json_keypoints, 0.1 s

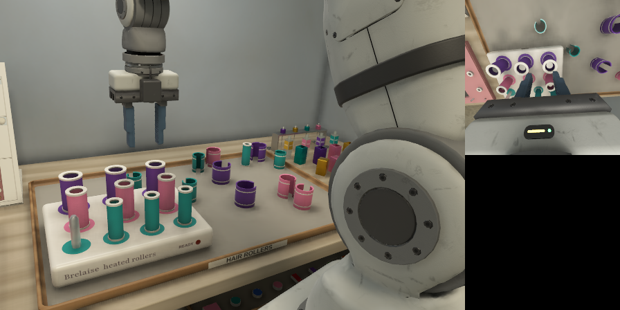R 543 -20 166, 1 0 -100, -19 -98 0, 42. Camera -19 276 376, 69 -63 -35, -66 -75 7
{"arm": {"points": [542.4, -20.3, 286.4, 549.5, 10.0, 166.4, 537.5, -50.9, 166.4]}}

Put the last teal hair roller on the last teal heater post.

{"arm": {"points": [555.1, -72.3, 277.1, 562.4, -42.6, 157.0, 550.4, -103.5, 157.3]}}
